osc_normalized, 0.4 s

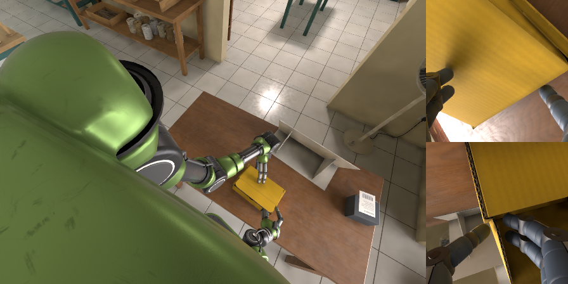R 390 -70 874, 85 30 -43, -24 95 18, 16, tips 0 -17 146, 12 15 147, -12 16 147. L 476 87 887, -46 -38 -80, 61 52 -60, 104, tips 0 61 145, 12 -60 147, -12 -60 147. Base. Camera 80 45 1810, 35 34 -88, 70 -72 0

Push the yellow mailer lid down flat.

[-0.161, -0.072, 0.083, 0.000, 0.000, 0.000, 0.75, 0.000, 0.000, 0.000, 0.000, 0.000, 0.000, 0.000, 0.000, 0.000, 0.000, 0.000, 0.000, 0.000, 0.000, 0.000, -0.66, 0.000, 0.000, 0.000, 0.000, 0.000, 0.000, 0.000, 0.000, 0.000, 0.000, 0.000, 0.000]
